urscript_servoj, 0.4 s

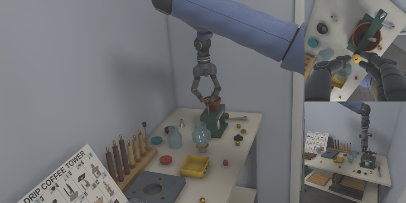R joints 117 20 102 104 63 20 -40, 423 -847 990, -1 0 -100, -100 -8 1, 24, tips 0 -24 177, 15 24 178, -15 21 178. Torso joints 684. Base. Camera 506 687 1620, 11 -92 -37, -99 -6 -13
servoj([2.0440, 0.3429, 1.7786, 1.8148, 1.0964, 0.3453, -0.7016])
rq_move(215)
set_thumb([0.000, -0.024, 0.177])
set_index([0.015, 0.024, 0.178])
set_middle([-0.015, 0.021, 0.178])
set_torso([0.684])
set_base([0.000, 0.000, 0.0000])

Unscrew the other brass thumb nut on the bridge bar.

servoj([2.1355, 0.3606, 1.8488, 1.8283, 0.9536, 0.3892, 0.0774])
rq_move(206)
set_thumb([0.000, -0.026, 0.177])
set_index([0.015, 0.025, 0.178])
set_middle([-0.015, 0.026, 0.177])
set_torso([0.685])
set_base([0.000, 0.000, -0.0001])
